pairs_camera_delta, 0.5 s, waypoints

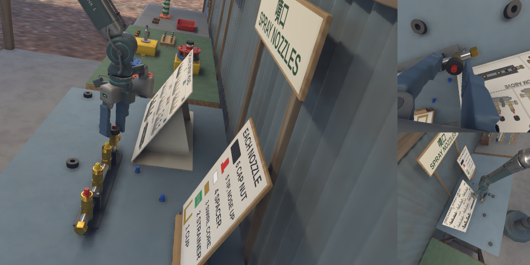R -244 -15 1067, -15 86 49, 55 -34 76, 44. Base. Camera 1460, 16 -86 -48

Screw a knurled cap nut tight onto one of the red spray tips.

position x=-20 y=-3 z=-2 rotation rx=+10.7 ry=-57.2 rz=-32.3 | base forward=+0 left=+0 turn_left=+0.0
